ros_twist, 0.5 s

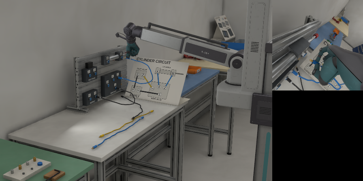R 812 -49 277, 9 18 -98, 9 -98 -18, 0, tips 19 39 103, 24 58 104, 7 32 69, -8 29 64, -17 31 56. Base. Camera -469 2328 809, 44 -86 -27, -89 -46 0

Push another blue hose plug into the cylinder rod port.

twist: {linear: {x: 0.028, y: 0.001, z: 0.001}, angular: {x: 0.00, y: 0.01, z: 0.00}}
gripper: {position: 0.001}
thumb: {thumb_x: -0.002, thumb_y: 0.001, thumb_z: 0.004}
index: {index_x: 0.000, index_y: -0.004, index_z: -0.002}
middle: {middle_x: 0.000, middle_y: 0.000, middle_z: 0.000}
ring: {ring_x: 0.001, ring_y: -0.001, ring_z: -0.002}
little: {little_x: 0.000, little_y: 0.000, little_z: 0.000}
cmd_vel: {linear: {x: 0.000, y: 0.000}, angular: {z: 0.000}}
